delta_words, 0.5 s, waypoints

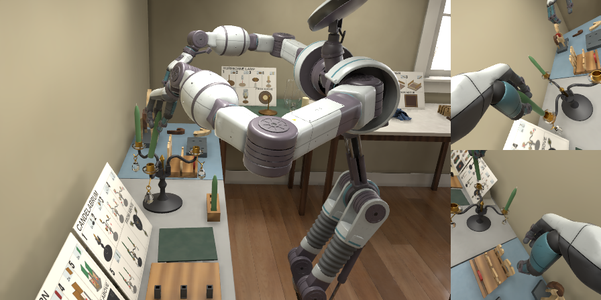R -198 482 1919, 1 100 0, -81 0 -59, 50, tips 21 23 153, 30 93 154, 6 93 155. L -217 477 1392, -24 97 6, 64 20 -74, 11, tips 21 -42 153, 35 -74 155, 8 -72 153. Base. Camera 1653, 2 37 93, 100 -4 0

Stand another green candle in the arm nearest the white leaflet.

R right 0 tipaway 0 open 1t500499500 L left 2 down 26 tipaway 2 close 11t503490497i498509497m501502499 B500500500
